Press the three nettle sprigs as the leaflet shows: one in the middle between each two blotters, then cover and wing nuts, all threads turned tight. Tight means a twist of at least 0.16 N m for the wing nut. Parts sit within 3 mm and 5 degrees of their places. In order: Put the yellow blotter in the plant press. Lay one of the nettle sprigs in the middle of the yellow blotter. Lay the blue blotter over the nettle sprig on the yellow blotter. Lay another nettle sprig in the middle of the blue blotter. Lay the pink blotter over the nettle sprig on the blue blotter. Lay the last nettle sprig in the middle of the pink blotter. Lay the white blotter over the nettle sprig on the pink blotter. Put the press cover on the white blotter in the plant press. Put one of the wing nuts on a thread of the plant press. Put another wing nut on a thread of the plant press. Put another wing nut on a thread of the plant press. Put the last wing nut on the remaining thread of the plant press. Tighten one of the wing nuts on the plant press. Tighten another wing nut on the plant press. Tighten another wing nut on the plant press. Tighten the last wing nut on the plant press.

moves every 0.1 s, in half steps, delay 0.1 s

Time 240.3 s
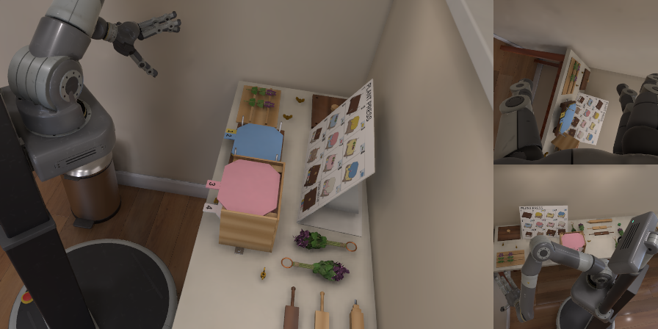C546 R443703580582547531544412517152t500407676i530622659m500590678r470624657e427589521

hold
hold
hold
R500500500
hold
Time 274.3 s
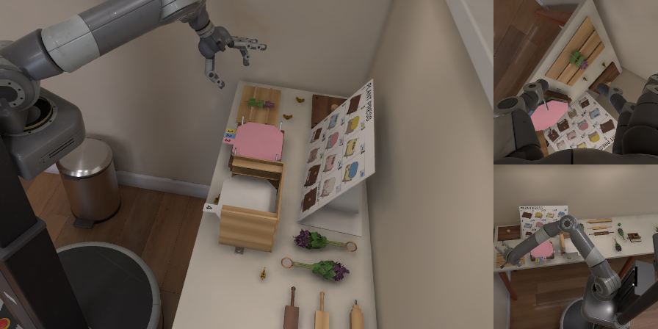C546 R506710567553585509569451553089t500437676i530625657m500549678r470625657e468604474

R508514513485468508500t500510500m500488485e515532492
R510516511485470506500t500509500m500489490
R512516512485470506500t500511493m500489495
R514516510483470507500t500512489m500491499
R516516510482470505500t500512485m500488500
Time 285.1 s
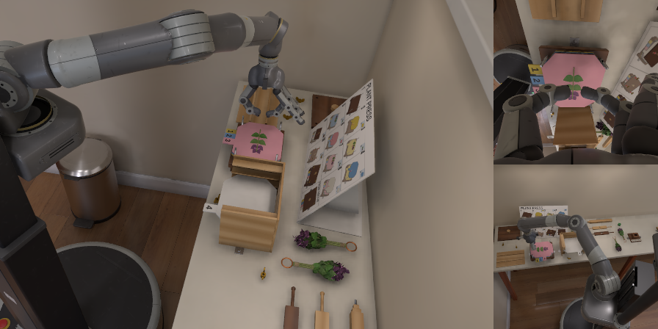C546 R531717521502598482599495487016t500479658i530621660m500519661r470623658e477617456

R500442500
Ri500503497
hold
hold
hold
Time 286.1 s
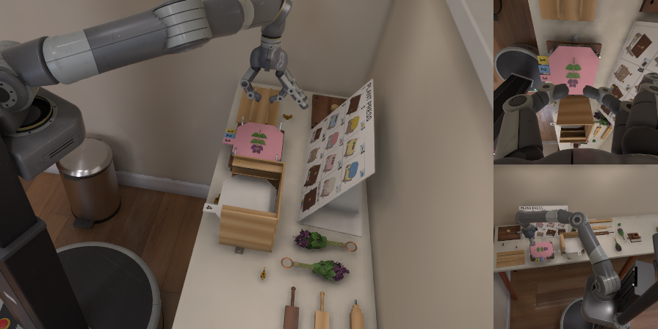C546 R531704521502598482599496487033t500471666i530620661m500528669r470623659e476611455

Rt500446506i500503497m500553505
Rt500463498i500503497m500532498
Rt500480495i500506494m500515497
hold
Rt500495498
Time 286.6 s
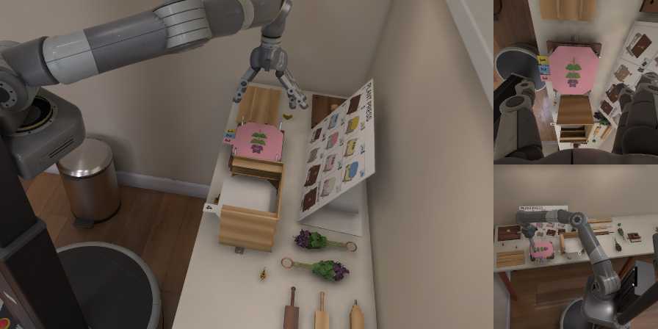C546 R531704521502598482599496487152t500411677i530618663m500588679r470623659e476611455

Rt500498499 B496500500
B484500500
B468500500
B456500500
B452500500
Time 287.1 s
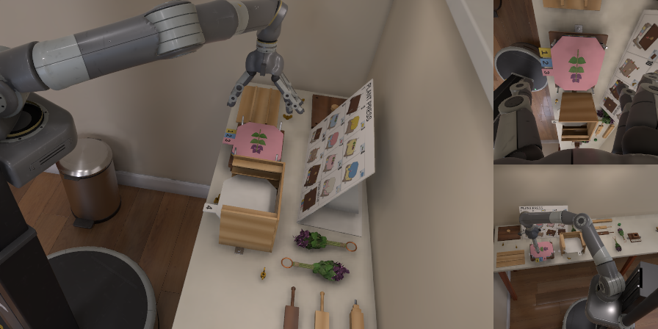C546 R526704513502598482599496487152t500408676i530619662m500590678r470623659e472611449

B457500500
B469500500
B485500500
hold
hold
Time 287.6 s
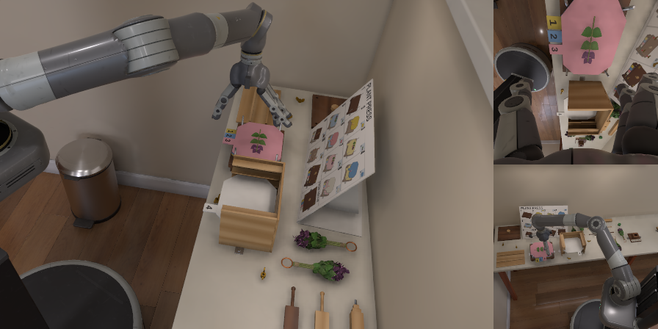C546 R517704498502598482599495487152t500408676i530619662m500590678r470623659e461611432

hold
hold
hold
hold
hold
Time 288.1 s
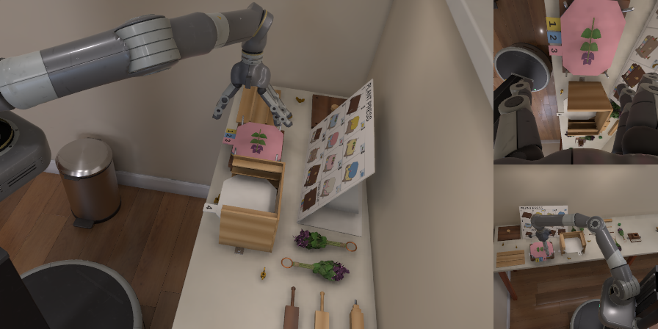C546 R517704499502598482599496487152t500408676i530619662m500590678r470623659e462611432

hold
R468508501492504489500t500507500m500493500r500502498
R438518503482508476500t500512500m500488500
R423522501480510473500t500512500
R425524497480508473500t500510499m500490499
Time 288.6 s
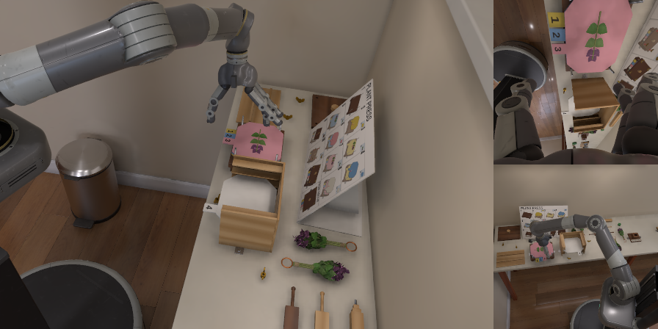C546 R511706499510597476598486484147t500414676i530619662m500584679r470622659e459605434

R426528491478506473500t500508499m500490499
R424530489480506473500t500507500m500489500
R421532487480504473500t500506500m500489500e473484561
R421534483480502473500t500507500m500488500e474496569
R422540477480500473500t500507500m500489500e471502575
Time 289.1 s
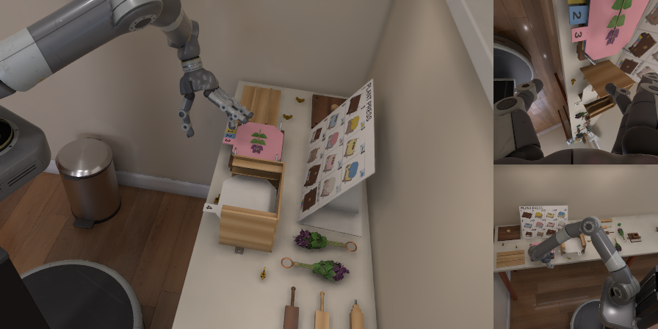C546 R488715495535582455588454484116t500427676i530619662m500566678r470622660e451596448

R423542473480498471500t500508500m500488500e468510582
R424542467481496470500t500508500m500488500e466520584
R427544460483496470500t500509500m500488500e464528584
R432546453485494470500t500509500m500488500e462538586
R438544450485490470500t500509500m500488500e460546585
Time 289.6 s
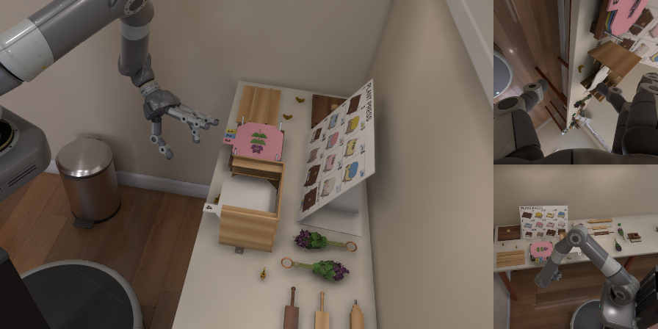C546 R468726485558560445571429496087t500437676i530619662m500548678r470622660e442600470

R445542443488488471500t500509500m500488500
R454540438492486471500t500509500m500488500
R468534434496484470500t500509500m500488500e454564569
R480528430498482472500t500511500m500488500e454568561
R495522426500480474500t500512500m500488500e457570553
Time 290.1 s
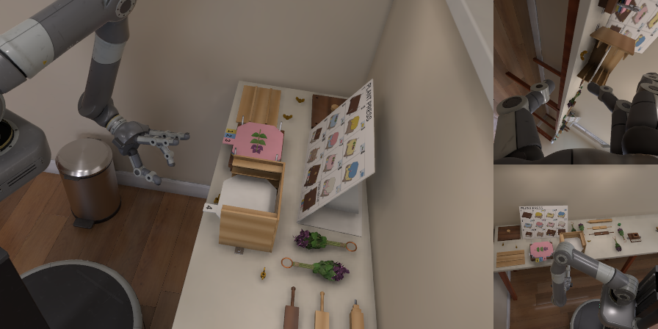C546 R457735471577538449549413510061t500448676i530619662m500532678r470622660e430615492

R508514428504478473500t500512500m500493500e464568544
R522506428508480475500t500512500m500494500e465570535
R534498426513480476500t500513500m500496500e472568526
R546488429515478478500t500513500e480566517
R557482431517480477500t500513500
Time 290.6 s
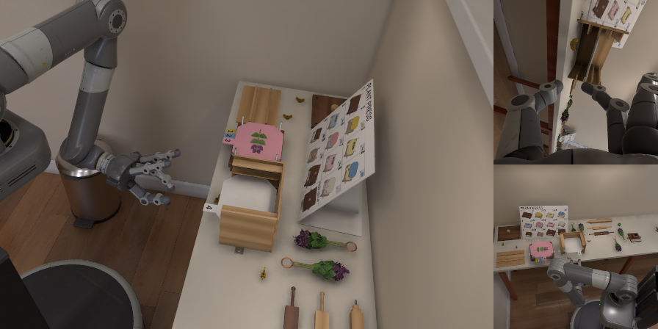C546 R462738449594517471521403510030t500466676i530619662m500520678r470622660e419634504

R565476434517482479500t500502499m500497499e494566503
R566474442517482481500t500503499i500504497m500493498r500501499e505560495
R541482466510490488500t500503500i500506495m500499500r500503497
R512494488t500505499i500504496m500497499r500502498
R498502500500500500500t500506499i500498502m500496499r500498501
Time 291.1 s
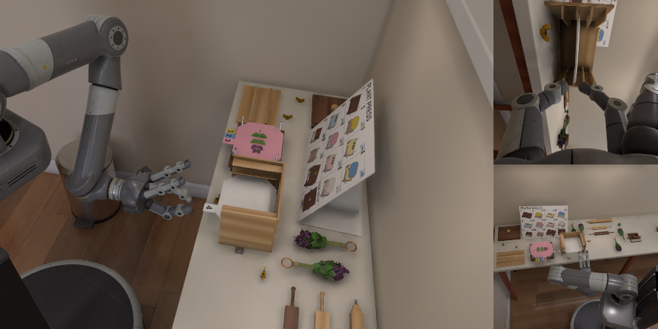C546 R477732435599505486505400500018t500474676i530622660m500515677r470621660e418650504

Rt500501500i500502498m500503500r500504497
R506500499t500502500i500500499m500499500r500504497
R526502496t500501501i500503497m500505502r500505496
R545504491m500503501r500504496e537492478
R551504490
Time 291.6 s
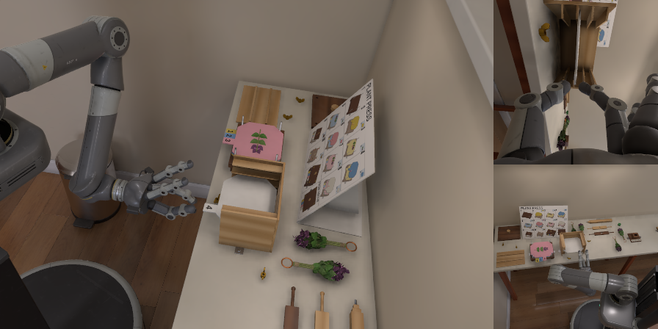C546 R480732435599505486505400500015t500478676i530623658m500516678r470623659e419650503

R545502491t500501500r500502498
R535500493r500505496
R526500496r500505496
R516498498r500503497
hold
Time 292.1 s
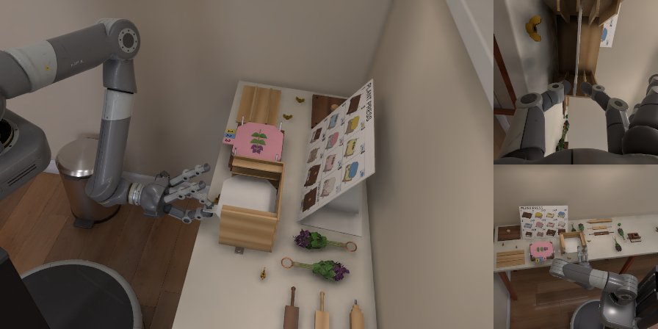C546 R491733433599505486505400500016t500479676i530625656m500518678r470625657e427648499

hold
Rr500503497
hold
hold
R500502500
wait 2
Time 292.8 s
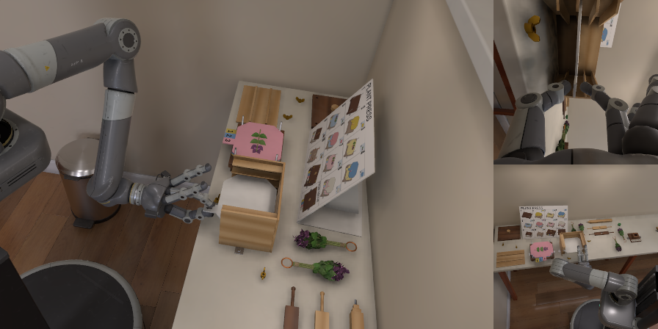C546 R491733433599505486505400500016t500479676i530625656m500518678r470623659e427648498

hold
Rt500505500m500495500r500502498
hold
Rt500505500m500495500
Rt500505500m500495500
Rt500505500m500495500
Rt500505500m500495500
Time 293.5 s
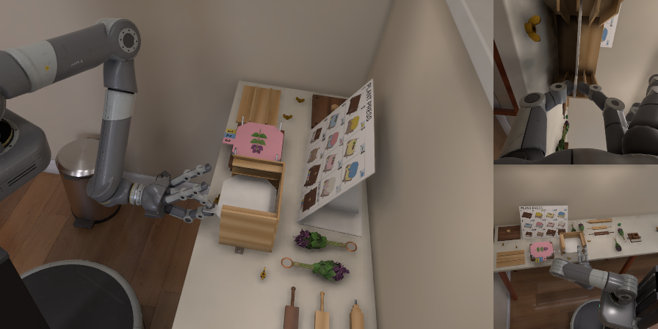C546 R491733433599505486505400500004t500485676i530625656m500512678r470622660e428648498

Rt500501500m500498500
Rt500508496i500497503m500487494r500501499
Rt500516492i500493506m500475486r500498502
Rt500522488i500493506m500467480r500494505
Ri500492506r500492506
Ri500492506r500491506
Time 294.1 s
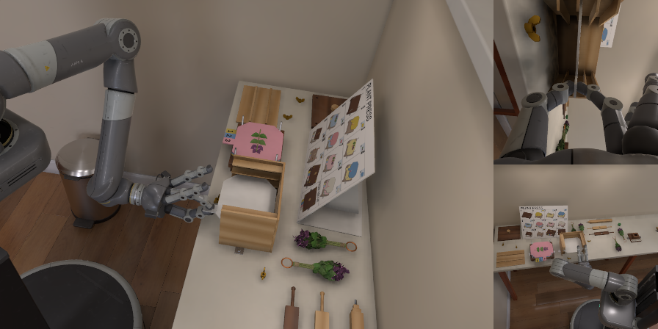C546 R491733433599505486505400500000t500488675i530620661m500509677r470619662e427648498

R488500502t500520490i500492506r500493505e500500500
R466500505i500492505r500492505
R447500508i500492505r500492505
R435500510500500498500i500492505e454518529
R425500511i500492505r500494503e446522530
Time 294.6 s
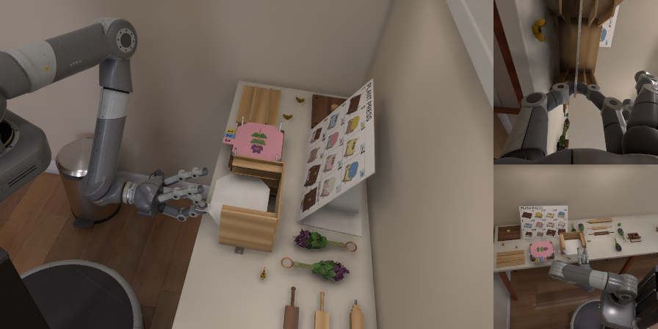C546 R484733434599505486505400499000t500488675i530608669m500509677r470606671e423649501

R415500513499500496500i500492505r500495502e429526537
R407498514e420526536
R403498514499500496500i500496502r500495502e416524533
R403498514499500496500r500495502e413520529
R401496515499502496500e412514523
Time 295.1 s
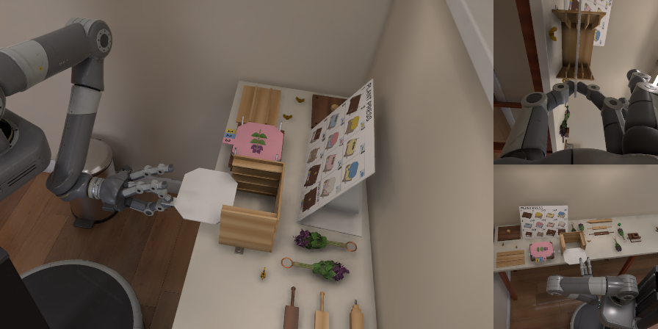C546 R460732438599503487503400500000t500488675i530599675m500509677r470599674e404656510

R413490525499502496500e424496519
R434480544i500498500m500467481e444462518
R465468566e473432512
R496458581e505406505
R515454589e526398496
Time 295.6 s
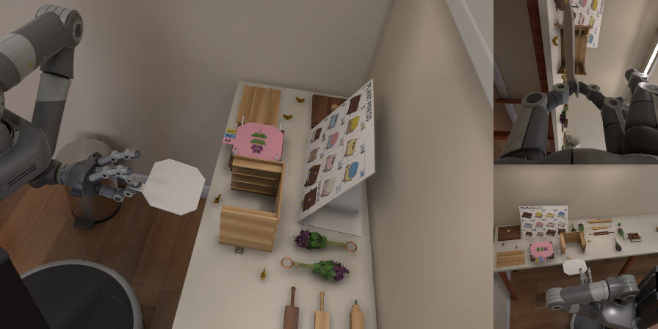C546 R440729445599501486501400500000t500489675i530596676m500509678r470595676e387649516

R521454590e527396492
R524454592500498500500e524406484
R528458591e529416480
R537464588e535428477
R549472586502500500500e541444474
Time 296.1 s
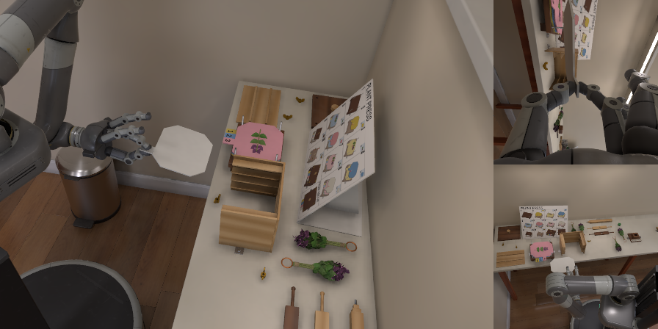C546 R445715473599502486502400500000t500489675i530595676m500509678r470595676e395622512

R560484580e549462473
R570494575500498502500e556478471
R577500568e560490471
R584504560e562500471
R588508548e566506468
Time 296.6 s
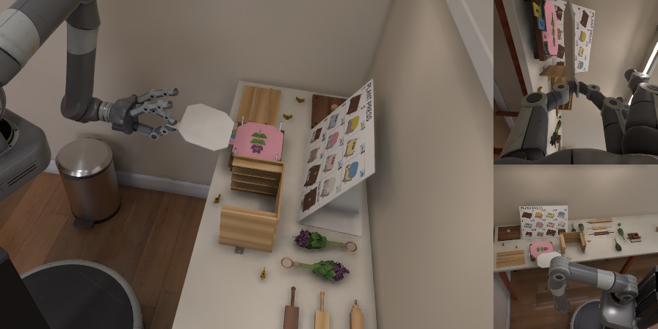C546 R462711495599503485503400500000t500489675i530595676m500509678r470595676e409612504

R596512532502498502500
R601514513503498504500
R602514495501496504500e572508451
R577512489e557508459
R537508491
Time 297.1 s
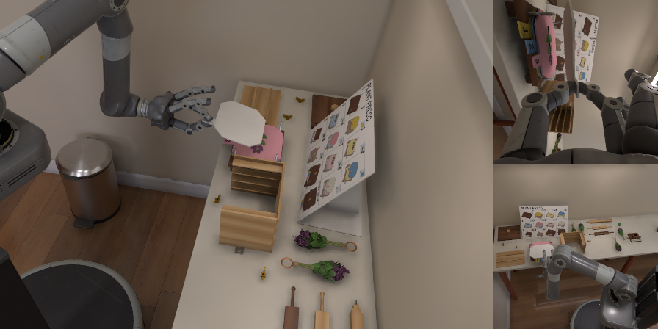C546 R486713502599504485504400499000t500489675i530595676m500509678r470595676e427614494

hold
hold
hold
hold
R520514497
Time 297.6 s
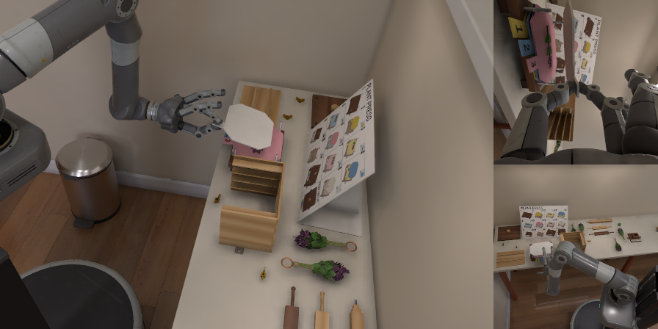C546 R493715501599505486505400499000t500489675i530595676m500509678r470595676e431614491

R538526494
R544534494
R536536495
R518534497e517534493
R504532499
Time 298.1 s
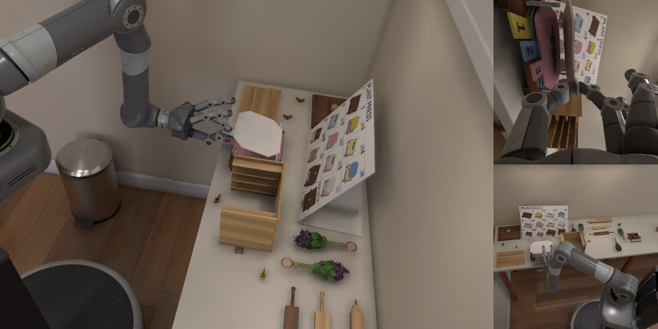C546 R501721500599505486505400499000t500489675i530595676m500509678r470595676e435622490

R496534501
R492534501
R492534501
R496532501
R496526501500500502500e504524499
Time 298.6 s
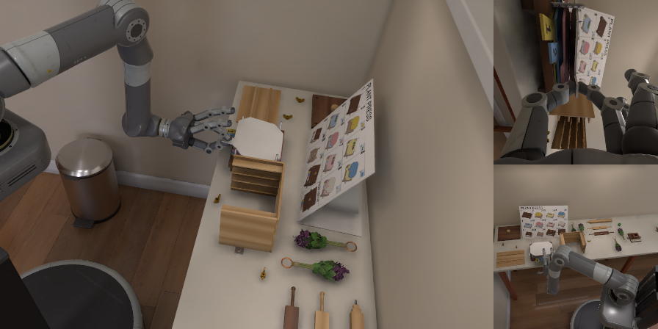C546 R501731500599505486504400499000t500489675i530595676m500509678r470595676e435631491

R496520501
R500510498
R500504498
hold
hold
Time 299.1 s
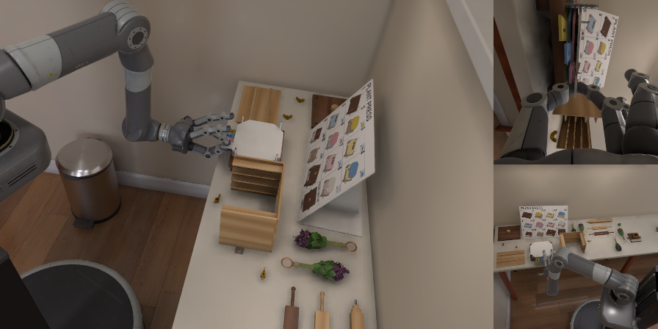C546 R501735500599505486505400499000t500488675i530595676m500509677r470595676e436635492

Rt500510496m500482492
Rt500501500m500499500
Rt500499500m500501500
Rt500498500m500503500
Rt500497499m500503499
Rt500494499i500508496m500506499r500509496
Rt500494500i500519490m500505500r500519490
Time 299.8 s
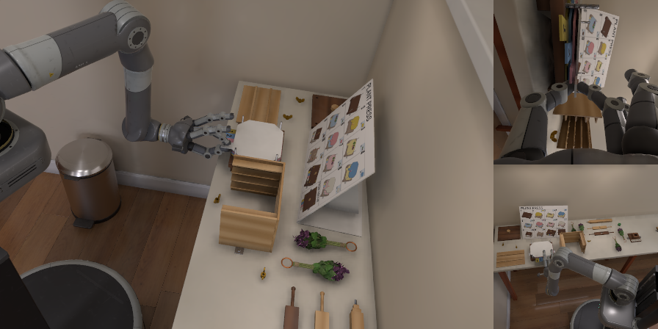C546 R501735500599505486505400499004t500485676i530595676m500512678r470595676e436635492

Ri500520489r500520489
Rt500498501i500516489r500516489
Ri500512490r500511491
R488500502i500509492r500509493
R468498505r500507494
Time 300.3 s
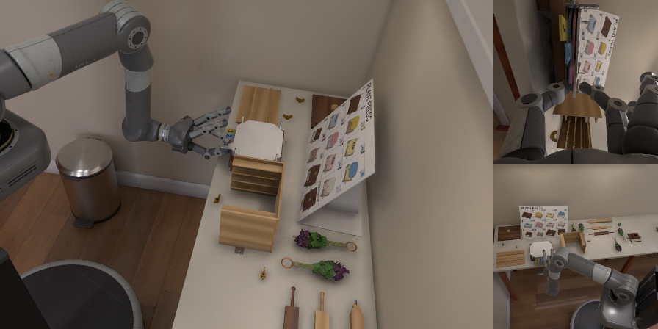C546 R501735500599505486505400499014t500480676i530617663m500517678r470617663e436635491

R453494509
R451486507501500504500i500502499r500502498e482478513
R456466506502500512500e508444485
R466436503503502524500e528398454
R472416502505502532500e529368433
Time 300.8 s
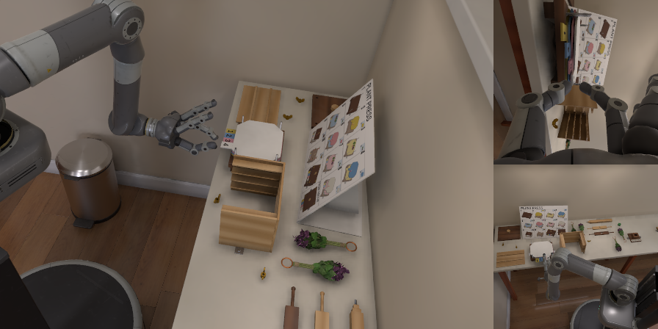C546 R489732502599510487510400499014t500480676i530625657m500517678r470624657e433628493

R474408504505500534500e518360418
R474406504505500536500e508362406
R474406504505502536500e497368399
R480424503504500528500e490400417
R490462503502500514500
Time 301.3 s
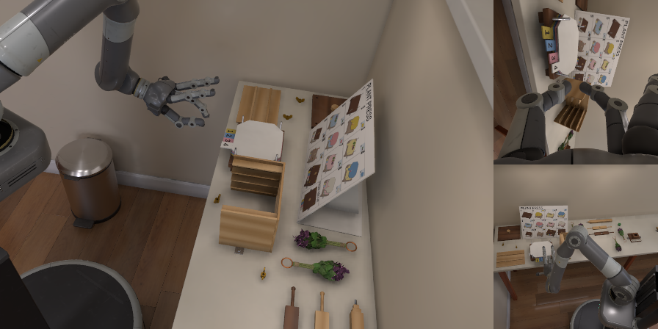C546 R481708503590541487541409494014t500480676i530625657m500517678r470625657e437591471

hold
hold
hold
R500498498
hold
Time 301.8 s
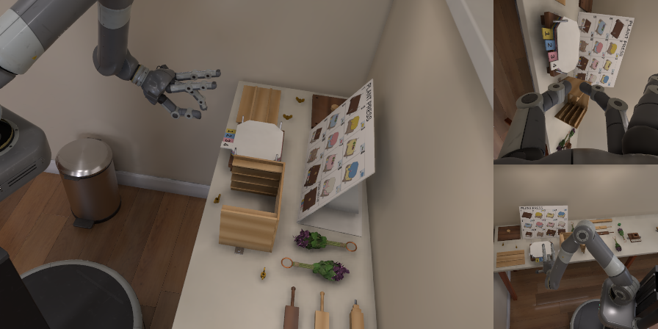C546 R480704503587547488546412493014t500480676i530625657m500517678r470625657e435585465

R502498498
hold
hold
hold
hold
B505500501
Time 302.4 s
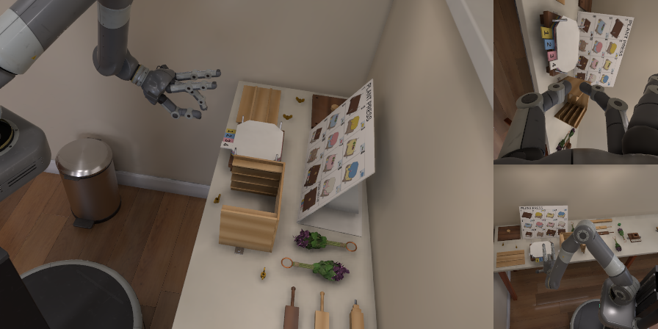C546 R480703503588547488546412493014t500480676i530625657m500517678r470625657e435585465

B515500503
B526500505
B536500507
B545500509
B553501511
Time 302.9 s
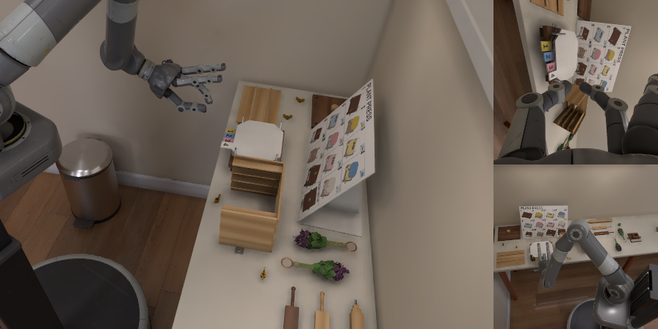C546 R484703513588547489546412494014t500480676i530625657m500517678r470625657e440585475

B559501512
B562501511
B564501511
B564501512
B562501511
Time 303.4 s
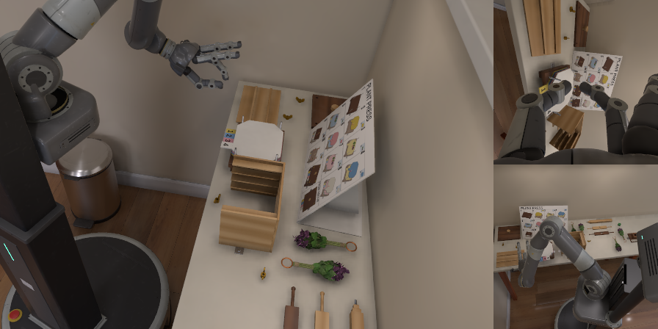C546 R496703547588547493547412496014t500480676i530625657m500517678r470625657e454585507

B558500510
B553500509
B545500510
B535500508
B525500505
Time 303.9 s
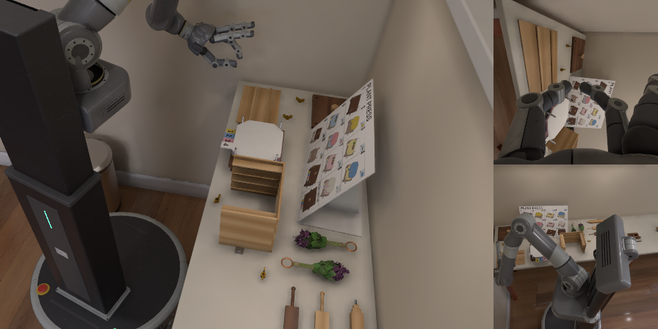C546 R506703579588547496547412498014t500480676i530625657m500517678r470625657e466585537

B515500503
hold
hold
hold
hold
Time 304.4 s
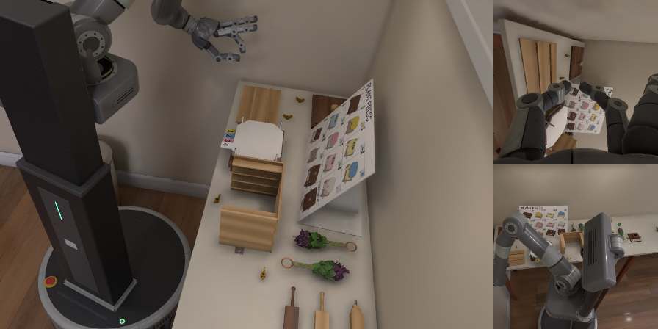C546 R508703586588547497547412498014t500480676i530625657m500517678r470625657e468585544

hold
R536518483493490507500t500493500m500507500
R572536465484478513500t500485500m500516500
R584536455482472515500t500485500e560504414
R577526458482470515500m500511500e549494408
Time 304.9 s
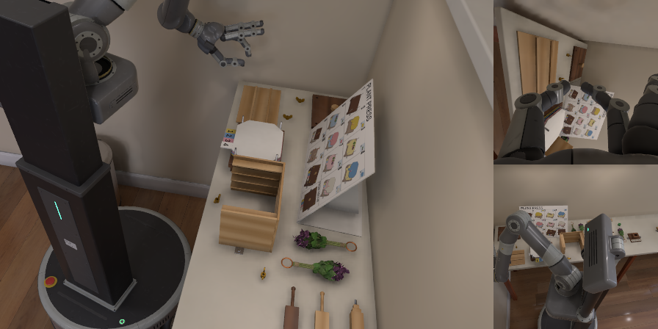C546 R513706584587549500549413505019t500478676i530625657m500520678r470625657e473586538

R567514460484470514500e531484410
R563504460484470513500e519478412
R559498463484468513500
R556492466483468511500
R552488468485468510500
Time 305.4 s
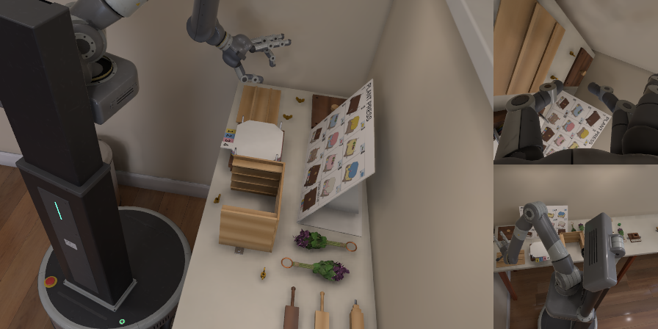C546 R535711573577562514554424537046t500465676i530624657m500533678r470625657e482582515

R550484470485468510500
R548482471485468508500e486474447
R545482475485468506500e487480455
R543482477485468506500
R543480479484468504500
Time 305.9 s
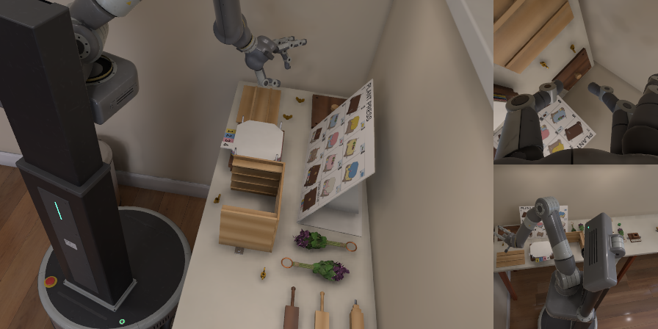C546 R548708565566571525544436563046t500464676i530624657m500533678r470625657e478575501

R542482484484468504500
R542484486484468504500
R541486488484468504500
R541488490484468504500
R544492494484468502500
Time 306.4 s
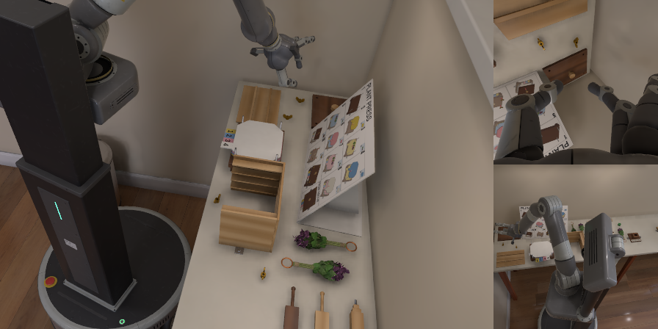C546 R558703561555577532525448582046t500464676i530624657m500533678r470625657e475571499

R544496496484470500500
R544498498484470500500
R544500500482470501500
R545504502482470501500
R545508505482468501500
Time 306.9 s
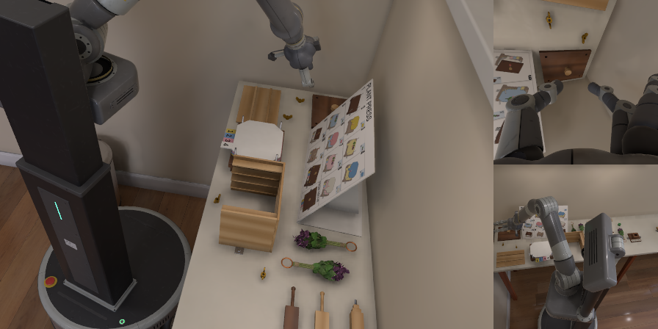C546 R571702559542584534496464593046t500464676i530624657m500533678r470625657e478576504

R548512507482468501500
R550516509482470499500
R550520513481470497500
R552524513481470497500
R555530514482470499500
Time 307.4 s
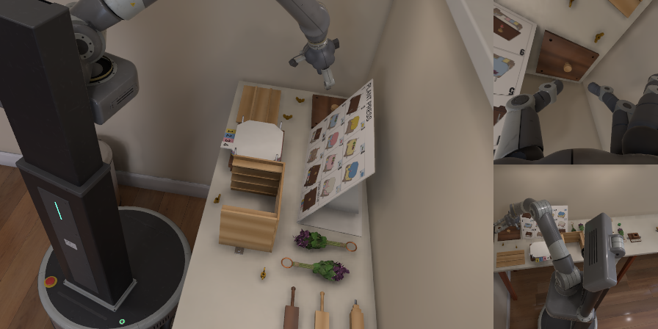C546 R585706561533590529467482593046t500464676i530624657m500533678r470625657e487588510

R555534518481472497500
R558538522481472497500
R554538522483472496500
R534524511489484496500
hold
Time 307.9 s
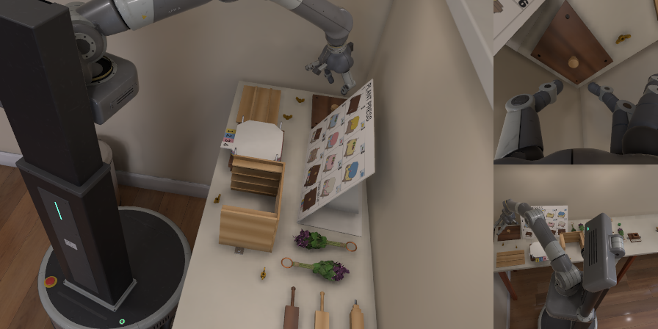C546 R600716566526594521441498581046t500464676i530624657m500533678r470625657e497612518

R500494500
hold
hold
hold
hold
